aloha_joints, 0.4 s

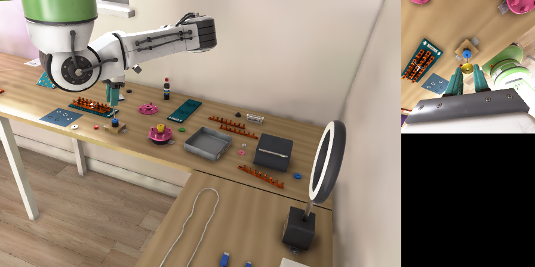R joints 16 95 -106 134 89 -70 -49, 603 264 130, -15 4 -99, -26 -97 0, 27. Torso joints 386. Base. Camera 7 -635 684, 66 51 -55, 64 -76 7
[0.285, 1.652, -1.846, 2.341, 1.558, -1.217, -0.856, 0.28, 0.386, 0.000, 0.000, 0.000]

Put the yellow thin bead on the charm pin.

[0.276, 1.592, -1.924, 2.317, 1.463, -1.199, -0.850, 0.00, 0.386, 0.000, 0.000, 0.000]
